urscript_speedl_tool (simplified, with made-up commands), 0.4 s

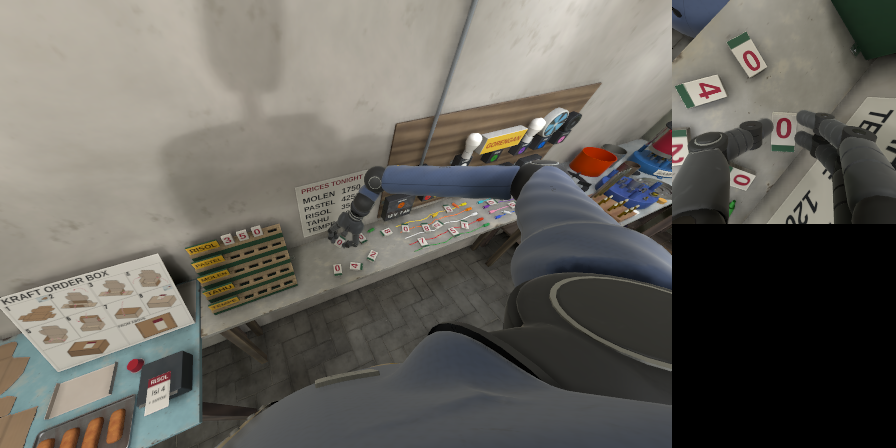R 16 809 599, -32 95 2, -83 -29 47, 28, tips 0 -25 175, 15 25 178, -15 26 177. Base. Head -21 49. Camera 885, 0 76 66, 100 0 0

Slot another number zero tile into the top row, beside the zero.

speedl(in_tool([0.121, 0.100, -0.037, -0.89, 0.29, 0.74]), a=5)
rq_move(232)
set_thumb([0.000, 0.000, 0.000])
set_index([0.000, 0.000, 0.000])
set_middle([0.000, 0.000, 0.000])
set_base([0.000, 0.000, 0.000])
set_head([0.00, 0.00])
